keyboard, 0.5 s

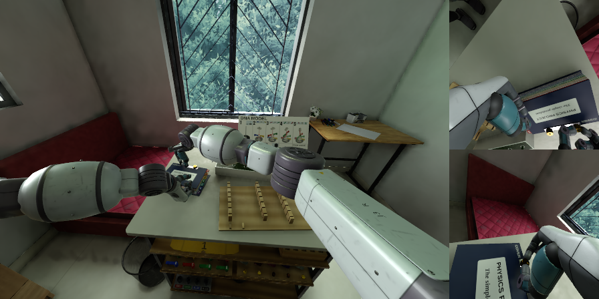R -235 519 672, 0 100 0, -60 1 80, 2, tips 24 42 132, 27 76 134, 9 54 89. L -168 497 522, 25 25 94, -19 -94 30, 0, tips 22 -43 153, 24 -73 155, 9 -54 93. Base. Head 0 32. Camera 574, 0 53 85, 100 0 0

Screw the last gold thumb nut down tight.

R> d1 s3 e46 x2 thumb 0 -2 2 index 0 1 1 middle 0 0 -6 L> z7
